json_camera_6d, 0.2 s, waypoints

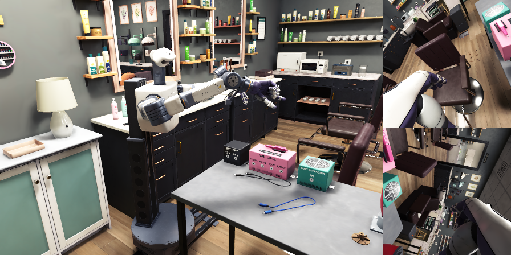R 360 -104 1104, 75 58 -31, 58 -36 74, 72, tips 15 -12 123, 16 105 124, 6 43 75, -10 40 67, -21 39 60. L 287 -155 1712, 3 95 32, -96 -5 26, 96, tips 15 12 123, 21 -106 124, 4 -106 125, -13 -107 122, -28 -104 102. Camera 693, -3 -95 -32
{"right": {"position": [0.360, -0.104, 1.104], "rotation": [-0.319, 0.730, 0.605, 0.576, -0.358, 0.735], "gripper": 0.072, "thumb": [0.015, -0.012, 0.123], "index": [0.016, 0.105, 0.124], "middle": [0.006, 0.043, 0.075], "ring": [-0.010, 0.040, 0.067], "little": [-0.021, 0.039, 0.060]}, "left": {"position": [0.287, -0.155, 1.712], "rotation": [-0.264, 0.317, -0.911, -0.964, -0.055, 0.260], "gripper": 0.096, "thumb": [0.015, 0.012, 0.123], "index": [0.021, -0.106, 0.124], "middle": [0.004, -0.106, 0.125], "ring": [-0.013, -0.107, 0.122], "little": [-0.028, -0.104, 0.102]}}

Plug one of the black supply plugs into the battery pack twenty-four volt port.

{"right": {"position": [0.349, -0.079, 1.125], "rotation": [-0.514, 0.522, 0.681, 0.609, -0.337, 0.718], "gripper": 0.072, "thumb": [0.015, -0.012, 0.123], "index": [0.016, 0.106, 0.124], "middle": [0.006, 0.043, 0.075], "ring": [-0.010, 0.040, 0.067], "little": [-0.021, 0.039, 0.060]}, "left": {"position": [0.287, -0.155, 1.712], "rotation": [-0.263, 0.317, -0.911, -0.964, -0.055, 0.259], "gripper": 0.096, "thumb": [0.015, 0.012, 0.123], "index": [0.021, -0.106, 0.124], "middle": [0.004, -0.106, 0.125], "ring": [-0.013, -0.107, 0.122], "little": [-0.028, -0.104, 0.102]}}
